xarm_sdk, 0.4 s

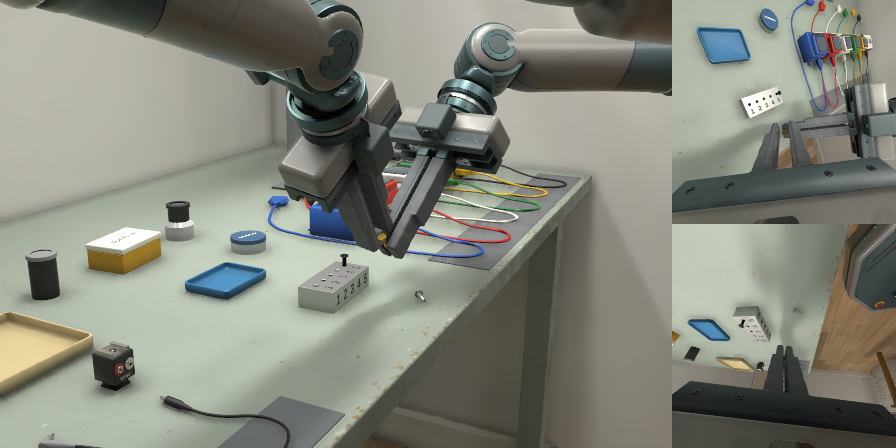R 561 183 794, -27 65 -71, -93 -38 0, 4. L 558 210 814, 41 -47 -78, 30 -74 60, 17. Camera -101 579 1041, 86 -42 -28, -44 -90 0
right.set_servo_cartesian([561.4, 183.4, 794.0, 179.9, 44.8, -68.0])
right.set_gripper_position(26)
left.set_servo_cartesian([557.9, 210.3, 814.0, 142.3, -9.4, 29.2])
left.set_gripper_position(113)

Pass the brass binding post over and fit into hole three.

right.set_gripper_position(0)
left.set_servo_cartesian([557.9, 210.3, 813.8, 142.3, -9.4, 29.2])
left.set_gripper_position(0)
